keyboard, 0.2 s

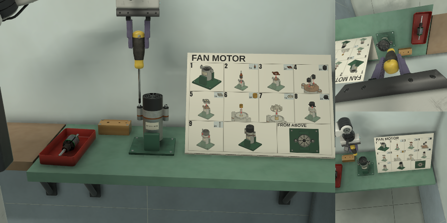R -77 164 989, -1 100 -1, -100 -1 -4, 32. Camera 472, 0 34 94, 100 0 0

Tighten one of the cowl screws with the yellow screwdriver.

> a1 f1 q26 x9
